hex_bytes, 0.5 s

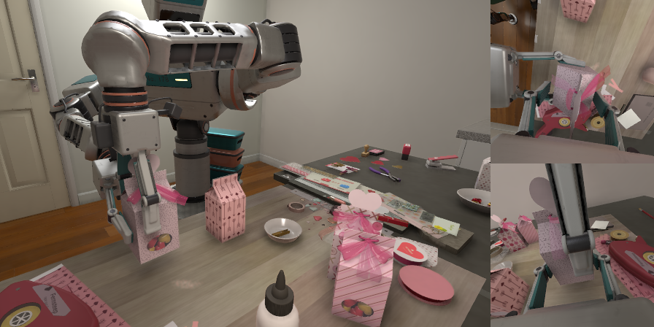R -168 277 434, 61 36 -71, -75 0 -66, 72. L -179 242 421, 0 100 0, 65 0 -76, 98. Camera 1133, 1 33 94, 100 -3 0

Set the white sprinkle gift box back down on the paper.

8008017FF800800800825801805804800800800842
